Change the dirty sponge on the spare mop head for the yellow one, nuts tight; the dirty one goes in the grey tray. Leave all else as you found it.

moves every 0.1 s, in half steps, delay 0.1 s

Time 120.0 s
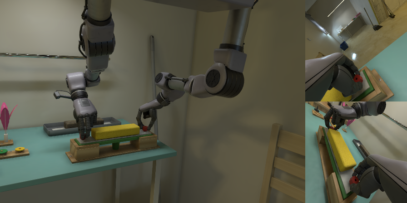C511 R497581519495600507407493535017t514531624i522564625m505562625r488543556l472540551e554516438 L437581483508600497447507584017t515469624i522437626m505438625r488457556l472460551e456493450

R500498500t500499500i500501500m500501500l500499501 L500498500t500501500i500499500m500499500
R500496500500498500500 L500496500500496500500
R500494500500490500500i500501500 L500492500500490500500i500499500
R500488502500464500500t500500499i500501500m500501500 L500488500500464500500t500500499m500499500
R502484502500434500500t500498500i500503500m500503500 L500486498500434500500t500502500i500498500m500497500
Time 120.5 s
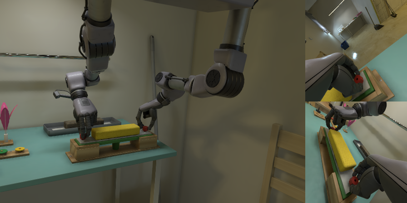C511 R497581519495600507406493532022t514528624i522566625m505564625r488543556l472539551e554516439 L437580482509600497444507582021t515472624i522435626m505436625r488457556l472460551e457494449

R502486502500408500500t501493500i501506500m500507500r500499503l500499502 L498488498500410500500t500506500i501494499m500494500r500501503l500501503
R500492502500392500500t501495500m500505500r500499505l500499504 L499494496500396500500t500505500i500495499r500502506l501502505
R499496504498384500500i500502500r500499506l500498505 L501498496500388500500r500502508l501503506
R501498504498384500500i500499500r500499506l500499505 L500498498502388500500l500501505
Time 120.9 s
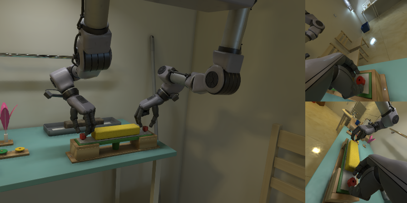C511 R497578519492600504405494470032t515523624i523571625m505570626r488542558l473539553e556517457 L437578482508600502406507534031t515476624i523430625m505431625r488459559l473461553e456505434

R501498504498384500500t500501500r500499505 L502500498502386498500r500500504l500500504
R500500502498384500500r500499504l500500502 L503500496502386498500i500501500r500500502
R498500500498384500500 L502502498502386498500
R498500502498382498500l500500501 L504504499502384498500t500499500r500500501
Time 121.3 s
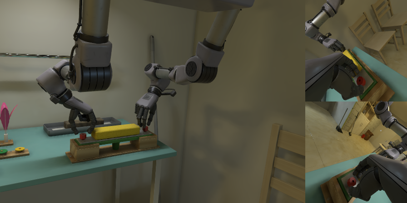C511 R497578520492600496460493409032t515523624i523570625m505570626r489540565l473537558e540510477 L437578482503600507411506454032t515477624i523429625m505430625r489460565l473462559e462515410

R498504500500390498500 L502508500502392500500
R496508499500400498500 L502510500502402500500
R498512500500430498500 L502512500502432500500
R498512500500460498500 L502514500502464502500
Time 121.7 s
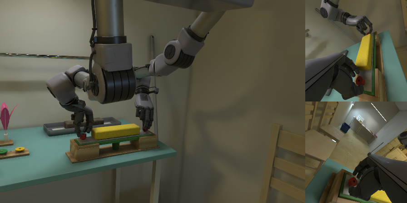C511 R497579520497600491537493407031t515524624i523570625m505570626r489540566l473537559e522498485 L438579482498600508470507405031t515476624i523430625m505430625r489460566l473462559e480517397

R500508500 L500510502500486502500
L500504500
hold
hold
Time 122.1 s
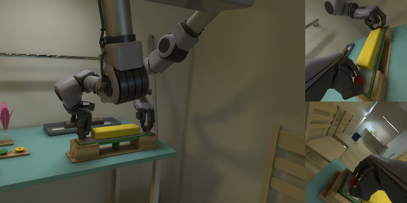C511 R497581520499600491553493415031t515524624i523570625m505570626r489540566l473538559e518494487 L438581482496600507486507401031t515476624i523430625m505430625r489460566l473462559e484516396

Rt500501500i500498500m500498500 Lm500502500
Rt500504500i499495500m500494500 Lt500496500i500504500m500505500
Rt500508500i499495500 Lt500493500i499507500m500508500
Rt500509500i499494500m500494500 Lt500491500i499509500m500505500
Rt500504500i499494500m500494500 L500500500502502500500t500502500i500504500m500505500
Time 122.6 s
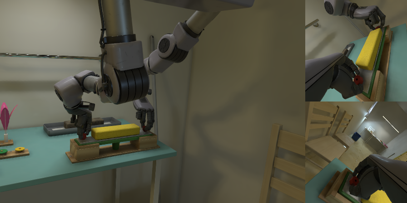C511 R497581520499600491553493415023t515527624i522566626m505566626r489540566l473538559e518494487 L438581482496600507486507401024t515473624i522434625m505435625r489460566l473462559e484516396

R500502500502508500500t501506498i500496499m500496498 L500500500502510500500t499500500i500499500m500501500
R500502500502546500500t502522492i499489496m500489494r500500498l500500498 L500502500500544500500t501484495i500506498m500508497r500500499l500500499
R500502500500586500500t504536484i499483493m500483491r500500497 L498502500498582500500t503469488i499514495m500513493r500500497l500500497
R502500500498604500500t505538481i498481492m500482491l500500497 L496500501500602500500t503469488i499514495m500514493
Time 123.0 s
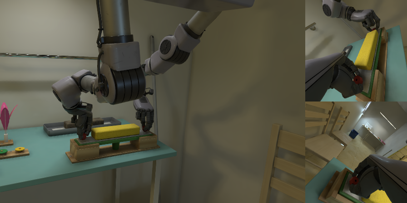C511 R497581520498600492540494408018t515530624i522563625m505563625r489540566l473538559e520497486 L438581482497600508472507404020t515472624i522437625m505437626r489460566l473462559e480517396

R502500498500610502500t506539481i498479492m500480491r500500497 L498498502500608498500t503467486i499515494m500516492r500500497
R502500498500612502500t506538481r500500497l500500498 L498498502500608498500t504464483i499517493m500518491r500500497l500500498
R500500498500612502500l500500498 L497500504500610500500t504462482m500519490l500500498
R500502498500610502500t506537482i498480492m500481491r500500497l500500498 L497500504500610500500t504463482r500500497l500500498
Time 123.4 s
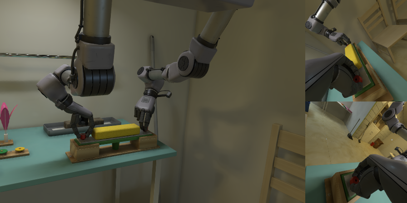C511 R497581520493600496462494408016t514531624i522562625m505563625r489540561l473538556e539509478 L437581482503600508413507452017t516470624i522439624m505438625r489460562l473462556e462515409

R498502498500614502500t506534484i498481493m500482491l500501498 L499500504498612500500i499518493l500499498
R498502498500616502500t506532486i499483493m500483492r500501497l500501498 L501498506498612500500r500499497l500499498
R498502498500612502500t505530488i499484494m500484493l500501498 L501498504498608500500
R498502498502610500500t505529488i499485494m500485493r500501498l500501498 L503500505500608502500t503464482r500499498l500499498
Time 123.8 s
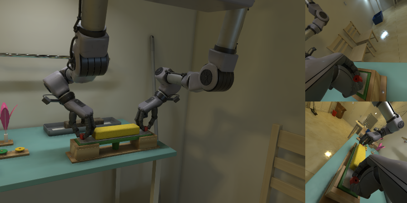C511 R497581520492600502406493466017t514531624i522563625m505563625r488541558l473538553e555517459 L437582482508600504405507531016t517469623i522438624m505438625r488459559l473461553e455505434

R500500498502604500500t504528489i499485495m500486494r500501499 L503500505500602502500
R500500498502568500500r500501499l500501499 L504498503498568500500
L504498503t502464483r500499499l500499499
R498500502502504500500
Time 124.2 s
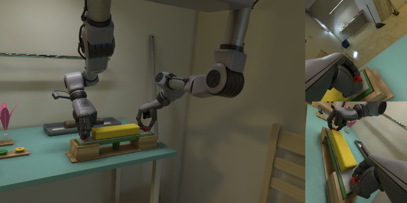C511 R497581519495600507406493534017t515531624i522563625m505563625r488542556l472539551e554516439 L437582482509600497445507583016t517469623i522438625m505438625r488458557l472460551e456494449

hold
Rt503522492i499489496m500489495r500501500 Lt501472488i499514495m500515493
Rt501508498i500496499m500496499r500501500 Lt500490497i500505499m500505498
R500498502500498500500t500499500i500501500m500501500r500499500 L502498502t500501500i500499500m500501500
R500496500500496500500r500499500 L502494502500498500500m500499500
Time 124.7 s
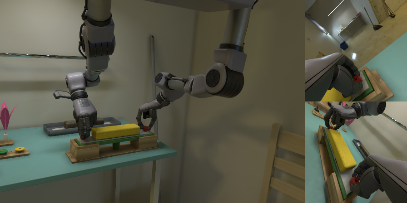C511 R497581519495600507407493535018t514530624i522563625m505563625r488543556l472540551e554516438 L437581482508600497447507584017t516470623i522438625m505437625r488457556l472460551e456493450

R500494500500490500500i500501500m500501500 L502492500500490500500
R502488500500464500500t500500499i500501500m500501500 L502488500500464500500t500500499i500499500
R502486502500434500500t500498500i500503500m500503500 L500486498500434500500t500502500i500498500m500498500
R501488504500408500500t500494500i501506500m500506499r500499503l500499502 L498488500500410500500t500505500i501494500m500494500r500501503l500501503
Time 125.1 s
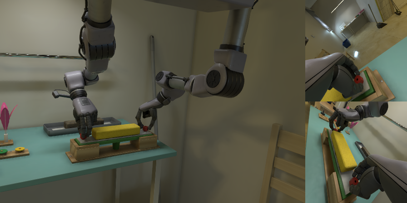C511 R497580519495600507403493523022t515528624i522564626m505565626r488542556l472540551e555517441 L437580482509600498437507577022t516472624i522435625m505436625r488457556l472460551e457496447

R499492504500392500500r500499505l500499504 L499494496500394500500t499505501r500501505l500501504
R501494504498384500500t500497500m500503500r500498506l500499504 L499498496500388500500t499503501i500497500r500501505l500501504
R502498502498384500500r500499506l500499505 L501500496500388498500m500499500r500501506l500501505
R500500502498384500500t501501500r500500505l500499504 L502500498502386498500r500501505
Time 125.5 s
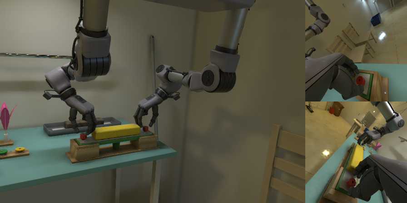C511 R497578520492600502413494450033t514523624i523570626m505570625r489541561l473539555e553516463 L437578482507600504401506514032t516477624i523430625m505430625r488459560l473461554e457508428

R498500500498384498500r500500503l500499504 L503502496502386498500r500501504l500501504
R498500500498384498500 L503504496502386498500l500501502
R498500502498382498500 L502504498500386500500
R498504502500390498500 L502506500502394500500
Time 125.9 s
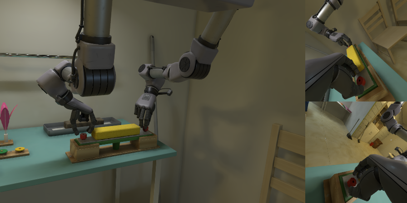C511 R497579520493600495482494402032t515523624i523570626m505570626r489540566l473537559e535507480 L438578482502600508424507435032t515477625i523430625m505430625r489460566l473462559e466516405

R498508502500402498500 L502512500502406500500
R498512498500432498500 L502516498502434500500
R498512500500464498500 L500514502502464502500
R500508500500484498500 L500510502
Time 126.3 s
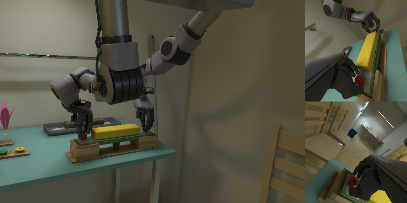C511 R497580520498600491547493412032t515524624i523570626m505570626r489540566l473537560e519496486 L438580482497600508480507402032t515477625i523430625m505430625r489460566l473462559e482516396

L500504502500496502500
hold
R500500500
hold
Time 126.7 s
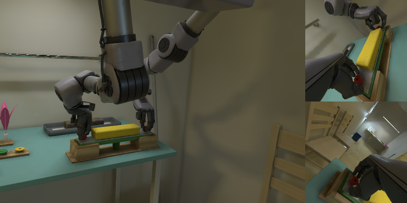C511 R497581520499600491553493416032t515524624i523570626m505570626r489540566l473537560e517494487 L438581482496600508487507401032t515477625i523430625m505430625r489460566l473462559e485516396

Rt500501500i500497500m500498500 Lt500497500i500501500m500502500
Rt500505500i499494500m500494500 L500500498t500494500i500504500m500506500
R500500500500502500500t500508500 Li499507500
Rt500509501i499494500m500494500 L500500500500502500500t500495500m500506500
Rt500501500i500498499m500494499 Lt500495500i500504500m500506500
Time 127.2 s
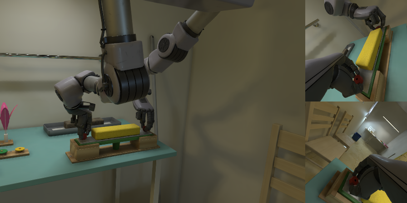C511 R497581520499600491553493415023t515528624i522566626m505566626r489540566l473537560e517494487 L438581482496600508486507401023t515472625i522434625m505435626r489460566l473462559e485516396

R500500500500502500500t501506498i500494498m500496498l500500499 Lt500493498i500502499m500503498
R500500500500510500500t502522492i499487496m500490495r500500498l500500498 L500500500500508500500t502479493i499508497m500508496r500500498l500500498
R500500500502546500500t504536483i498481493m500484492r500500497l500500497 L498500500500544500500t503470487i499514495m500513493r500500497
R502500500500584500500t505539481i498479492m500483491r500500497 L498500500500584500500t503472488l500500497
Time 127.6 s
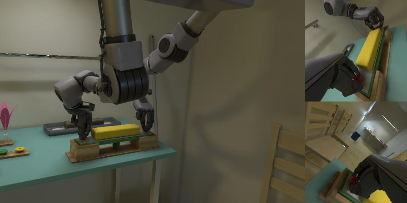C511 R497581520499600491550493414019t515529624i522564625m505563625r489540565l473537559e518494487 L438581482496600508483507402019t515470624i522436625m505437625r489460565l473462559e484516396

R502500500500604500500t506539481i498477491m500482491r500500497l500500498 L498500500500602500500t503470488i499516495m500515494r500500497
R502500500500612502500t507538481r500500497l500500498 L498500502500610498500t504467486i499518494m500517493r500500497l500500498
R502500498500612502500l500500498 L498500500500610498500t504464482i498520492m500518491l500500498
R503500496500612502500t508537482i498478492m500483492r500501497l500500498 L498500500498612498500t505461480m500519490r500500497l500500498
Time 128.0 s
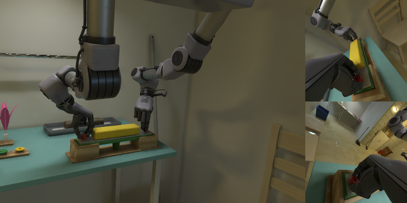C511 R497581520494600495482494402016t513531624i522564625m505562624r489540561l473537556e533506482 L437581482501600509424507435017t515469624i522437625m505438625r489460561l473462556e465516405

R501500496500612502500t508535483i498479492l500501498 L498500502498612500500t505462481l500499498
R501502496500614502500t508534484m500484492r500501497l500501498 L500500502498610500500t504463482m500518490r500499497l500499498
R499502496500614502500t507532486i498480493m500486494r500501498l500501498 L500500502498610500500
R499500496502614502500t506530487i498481493m500487494l500501498 L502500502500612502500t504465483i498519493m500517491l500499498
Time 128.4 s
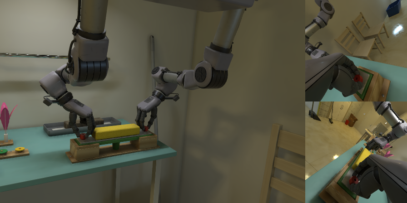C511 R497581520492600501416494447017t514531624i522564626m505561625r488541558l473538553e552515465 L437581482508600505401507510016t515468624i522436625m505438625r488460558l473462553e455508428

R499502496502612500500i498482493r500501499 L502500502500610502500t504466484i499518493m500517492r500499499
R499502496502606502500t505529488i499482494m500488495r500501499l500501499 L502500500498604502500
R498500498502566502500t505528489m500489495l500501499 L502500500498566502500t504467485m500516492r500499499l500499499
R498500498502524500500i499483494 L502500500498526500500i499517494r500499499
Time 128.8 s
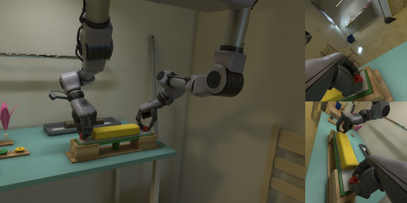C511 R497581520495600506404493525017t515531624i522564626m505561625r488542556l472539551e555517442 L437581483509600498438507578016t515469624i522437625m505438625r488458557l472461551e456495448

Rt505527489 Lt503468486
R498500500t504520493i499486496m500492497 Lt502475490i499514495m500512494
Rt504522492i499486495 Lt502478492i499512496m500511495
Rt502515496i499491498m500494498 Lt501486496i499508498m500507497
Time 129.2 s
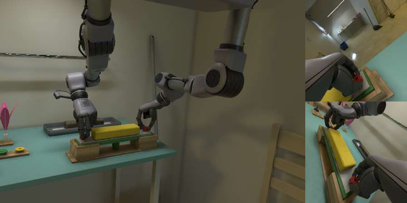C511 R497581520495600508407493535018t515530624i522564626m505562625r488543556l472540551e554516438 L437581483509600497447508585017t516469624i522436625m505438625r488457556l472460551e456492451

Rt500503499i500498499m500499499 L502498500t500497500i500502500m500501500
R500498500t500500499i500501500m500500499 L500498500502498500500t499500500i500499500m500499500
R500496500500496500500t500500499m500501500 L500496500500496500500t500500499
R500492500500482500500i500501500 L500492498500484500500t500500499
R500486502500454500500t501500500i500501500m500501500 L500486500500454502500i500499500m500499500
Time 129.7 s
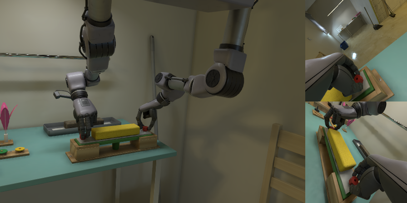C511 R497581519495600508406493534021t515528624i522565626m505563625r488543556l472540551e554516438 L437581482509600497446507584021t516471624i522434625m505436626r488457556l472460551e457494449

R502484502500426500500t501497500i500504499m500504499 L500486498500426500500t500503500i500496500m500496500
R502488502500402500500t500494501i501506500m500507500r500498504l500499504 L498490498500404500500t500506500i501493500m500494500r500502504l500501503
R502494502498390500500t500495501i500504500m500506500r500499505l501498505 L499494496500392500500i500495500r500503506l501502505
R502498502498386500500t500498500r500499505l501498507 L499498496500388498500t500503500i500499500r500502508l501502506
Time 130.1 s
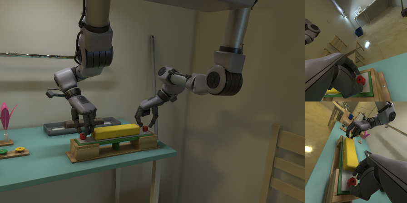C511 R497578520492600505402493484028t515525624i522569625m505567625r488542557l472540551e557517453 L437578483508600502412506547028t516474624i523430625m505433625r488458556l472460551e456503438

R501498504498382500500r500499506 L501500496500386498500i500502500l500501505
R499498504498384498500r500499505l500500503 L500500498500388498500r500500504l500501504
R500500502500384498500l500500502 L504502499502386498500
R498500502498384498500r500500502 L502502498502386498500l500500501
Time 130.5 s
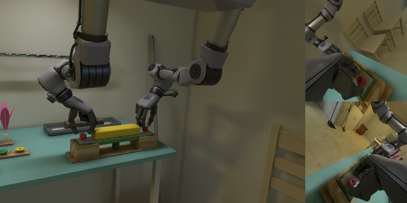C511 R497578520492600498447494415032t515523624i523571626m505570625r489540564l473538558e544512474 L437578482504600506406506467032t515477624i523430625m505430625r489460564l473462558e460514414

R498502500498386498500 L504506499502388498500r500500501
R496504501500392498500 L502508500502394500500
R498510500500408498500 L502512500502410500500
R500512500500440498500 L500514500502442502500
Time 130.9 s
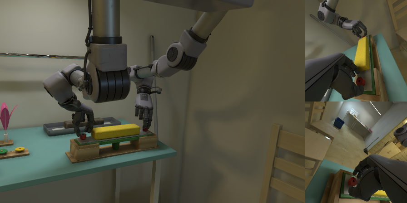C511 R497579520496600492526494404032t515523624i523571626m505570625r489540566l473538559e524500485 L438579482499600508460507409032t515477624i523430625m505430625r489460566l473462559e476517397

R500510500500470498500 L500512502500472502500
R498506500500488498500 L500508500500490502500
L500504500
hold
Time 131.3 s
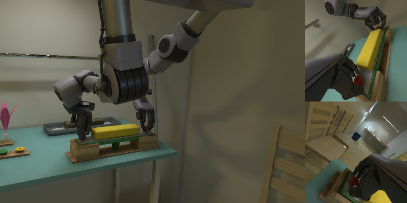C511 R497581520499600491553493416032t515523624i523571626m505570625r489540566l473538559e517494487 L438581482496600508486507401032t515477624i523430625m505430625r489460566l473462559e484516396

hold
hold
R500500500500502500500i500498500 Li500501500m500501500
Rt500503501i499495500m500496501 Lt500497500i500505500m500504500
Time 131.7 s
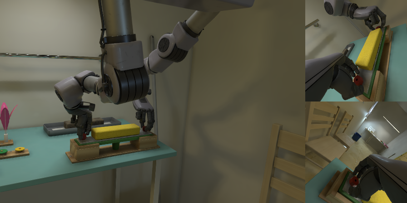C511 R497581520499600491553493416032t515523624i523571626m505570625r489540566l473538559e517494487 L438581482496600508486507401032t515477624i523430625m505430625r489460566l473462559e485516396

R502502500500502500500t500507501i499494500m500493501 Lt500493500m500508500
Rt500510500i499494500m500490500 Lt499490500i500505500m500505500
R500500500t500505500i499494500m500494500 L498500500500502500500i500505500m500505500
R500498500500508500500t500507498i500496499m500496498 L498500500500510500500t500503500i500505500m500501500
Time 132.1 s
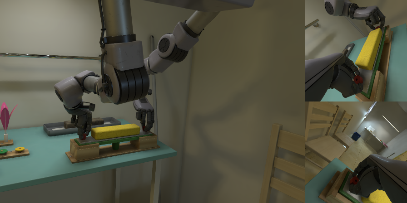C511 R497581520499600491552493415021t515529625i522564626m505564626r489540566l473538559e517494487 L438581482496600508486507401021t515472625i522435625m505436626r489460566l473462559e485516396

R500500500500546500500t502523492i499489496m500489494r500500498l500500498 L498500500500544500500t502487496i499507498m500508497r500500499l500500499
R500502500500586500500t504536484i499483493m500483491r500500497 L498502500500582500500t503471489i499514495m500515493r500500497l500500497
R502500500500606500500t505538482i499482493m500481491l500500497 L496500499500604500500t504463483i499516493m500517491
R502500498500610502500t506538481i498481492m500481490r500500497 L498500502500608498500t504461481i499518492m500519490r500500497
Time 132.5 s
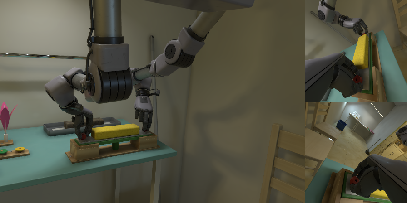C511 R497582520496600493511494401017t514531624i522562625m505563625r489540564l473538558e524499486 L438582482499600509447507416017t516470624i522438625m505438625r489460564l473462557e475517398

R502500498500610502500m500480490r500500497l500500498 L498498502500608498500r500500497l500500498
R500500498500612502500t507537482m500481491l500500498 L497498504500610498500t503463482l500500498
R500500498500612502500t506535483i499482493m500482491r500500497l500500498 L497500504500610500500r500500497l500500498
R498500498500612502500t507532485i499483494m500483492l500500498 L499500504498610500500m500518491l500499498
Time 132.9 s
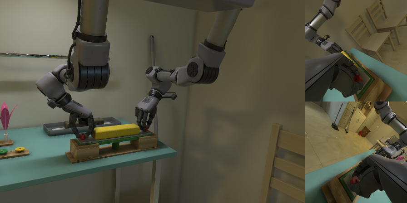C511 R497582520492600498435494424016t513532624i522563625m505564626r489540561l473538555e544512475 L437582482506600507402507481016t517469624i522438625m505438625r489460561l473462555e458513415

R498500498502612500500t506530487i499484494m500484492r500501497l500501498 L501498506498608500500t502465483m500519490r500499497l500499498
R498500500502612500500t506529488i499485495l500501498 L501500506500610500500
R498500500502612500500t505528488m500485493r500501498l500501498 L503500505500610502500i499517493r500499498l500499498
R498500500502606500500t505527489i499486495m500486494r500501498 L503498505498604502500
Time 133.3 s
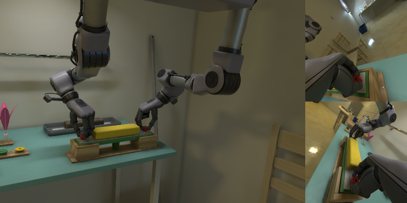C511 R497582519493600504400494497017t515531624i522563625m505563625r488541557l473538553e556517453 L437582482509600501418507557016t516469623i522438625m505437625r488459558l473461553e454502439

R500498500502566502500t504527489l500501499 L503498505498566500500
Rt504528488i499485494m500485493r500501499 L502498502500528500500r500499499l500499499
Rt504530487i499484494l500501499
R500500502502500498500 Lt502468486i499515494m500518491r500499499
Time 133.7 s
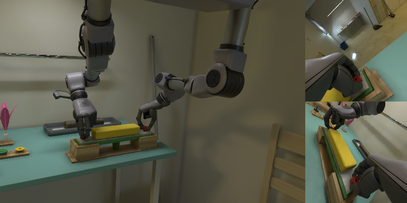C511 R497582519495600507407493536017t515531624i522563625m505563625r488542556l472539551e554516438 L437582482509600497447507584016t516469623i522438625m505437625r488458556l472460551e456493450

Rt505533485i499483493m500483492 Lt502467485i499516494r500499499
Lt501471487i499514495m500517492
Lt501472488i499513495m500516492
Rt505534484i499482493 Lt501471488i499514495m500517492
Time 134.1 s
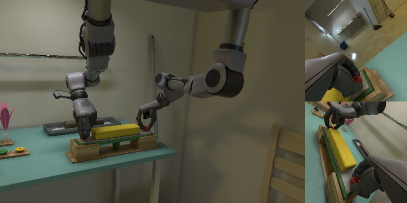C511 R497582519495600508407493536017t515531624i522563625m505563625r488543556l472540551e554516438 L437582482508600497447507584017t516469624i522438625m505437625r488457555l472460551e457493450

Rm500482491 Lt502467485i499516494m500518491
R501498504t505535483 Lt502465483i499517493m500520490
hold
hold
Rt502519494i499490497m500491496 Lt501481494i499508498m500510496
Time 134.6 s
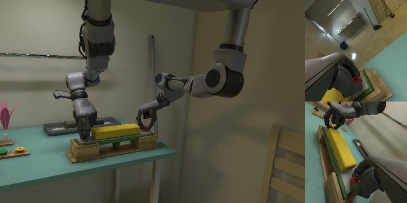C511 R497582519495600507407493536017t515531624i522563625m505563625r488543556l472540551e554516438 L437582482508600497447507584016t515469623i522439625m505437625r488457555l472460551e457493450

R499496504t500499500i500499500m500499500 L502498502500498500500t501500500i500500501m500501500
R499494504500498500500i500501500m500501500 L502496502500496500500i500499500m500499500
R502492502500490500500 L502492500500490500500t500500499
R504488503500464500500t500501500i500501500m500501500 L502488500500464500500t500499499i500499499m500499499
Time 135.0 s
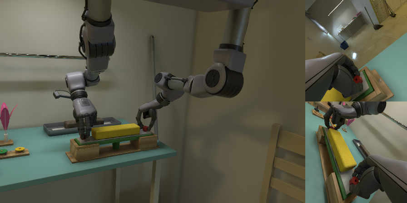C511 R497581520495600507406493534021t515528624i522564625m505564626r488543556l472540551e553516439 L437581482508600497445507583021t516472624i522437625m505436626r488457555l472460551e457494449

R502484502500434500500i500501500m500501500 L500486500500436500500t500500499
R500486502500408500500t500496499i500504499m500505499 L498488500500410500500t500504500i500496500m500496500r500500501
R500492502498390500500t500494500i501506500m500505500r500498505l500499504 L498494498500394500500i501494500m500495500r500502505l500501504
R502498502498384500500t500495500i500504500m500504500r500499505l500499505 L501498494500388498500r500501505l501503505
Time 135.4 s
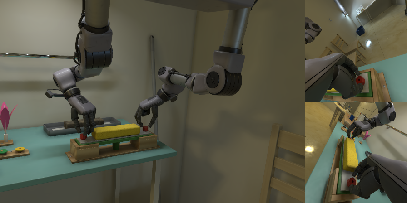C511 R497578520493600505402494481026t515527624i522567625m505568625r488542556l472540551e557517451 L437578483508600502410506544025t516474623i522434625m505433625r488457556l472460551e456502439

R502498502498384500500r500499505l500499505 L501500496500386498500m500498500r500501505l501502506
R502500500498384500500r500499506l500499504 L501500496500386498500t500501501i500499501r500501505l500501505
R500500502498382500500l500499504 L502500498500386498500r500501505
R498500502498382498500 L504502501502386498500r500501504l500500502
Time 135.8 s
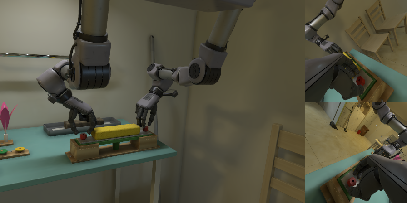C511 R497579520491600498451494413032t515523624i523570625m505570625r489540563l473538557e546512473 L437578482504600507408506462032t515477624i523430625m505430625r489459563l473462558e459513416

R498500500498386498500r500500502 L502504500502388500500
R498504498498392498500r500500501 L502508498502394500500
R498508498501402496500 L502512500502404500500
R498512500501432496500 L500514500502436502500
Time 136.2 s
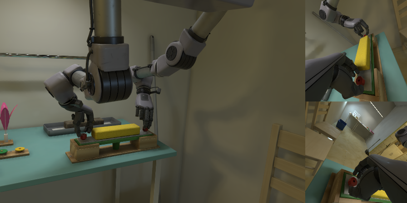C511 R497579521496600492530494405032t515523624i523570625m505570625r489540566l473538559e525500485 L438579482499600508463507407032t515477625i523430626m505430625r489460566l473462559e475517398

R498512500500462498500 L500514500502466502500
R500508500500484498500 L500510502500486502500
L500504500
R498500498500500500500
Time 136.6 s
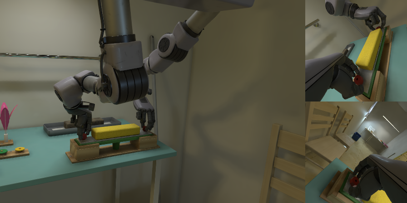C511 R497581521499600492553493415032t515523624i523570625m505570625r489540566l473538559e517494488 L438581482496600507486507401032t515477625i523430626m505430625r489460566l473462559e484516396

hold
hold
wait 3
R500502498
hold
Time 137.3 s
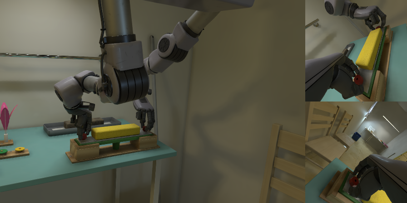C511 R497581520499600492553493415032t515523624i523570625m505570625r489540566l473538559e517494488 L438581482496600507486507401032t515477625i523430626m505430625r489460566l473462559e484516396

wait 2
R498498500t500503500i500497500m500496500 Lt500496500i500505500m500503500
Rt500507500i499494500m500493500 Lt500492500i499506500m500506501
Rt500510500i499491500m500495500 Lt500495500i499506500m500509501
R500500500500502500500t500504500i500496500m500495500 Lt500495500i499507500m500505500
